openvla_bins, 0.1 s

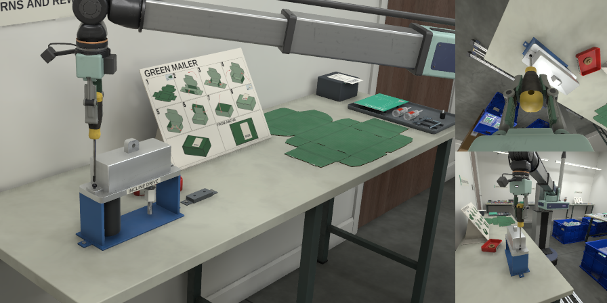R -280 -81 1486, -4 93 38, 7 -37 93, 31. Camera 1581, 5 -93 -38

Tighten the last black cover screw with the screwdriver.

128 130 129 128 128 128 73
